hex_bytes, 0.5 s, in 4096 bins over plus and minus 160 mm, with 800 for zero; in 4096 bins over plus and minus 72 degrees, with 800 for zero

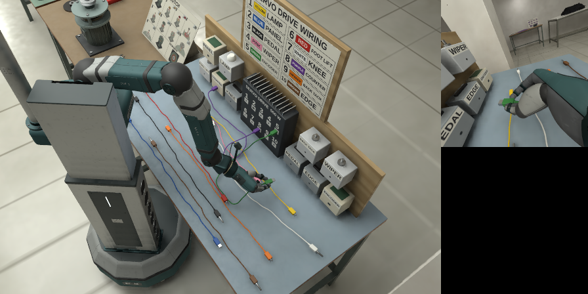R 175 1257 765, 79 53 30, 31 8 -95, 4, tips 15 34 124, 16 60 125, 6 45 63. Base. Camera 2158, 0 80 59, 100 0 0

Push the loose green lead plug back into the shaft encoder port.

8057FB803800800800FFF8008008008008008008008008001D877B920
